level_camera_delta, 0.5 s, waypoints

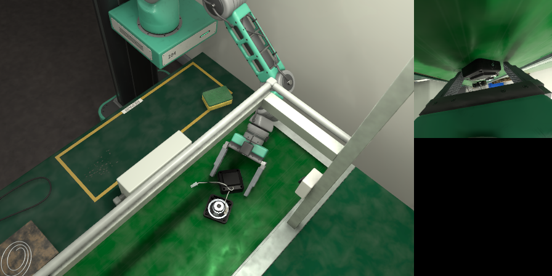R 127 994 460, -43 57 -70, 85 0 -52, 110. Camera 1767, 5 85 53, 100 -6 0

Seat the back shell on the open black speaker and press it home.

R502462516520476492493
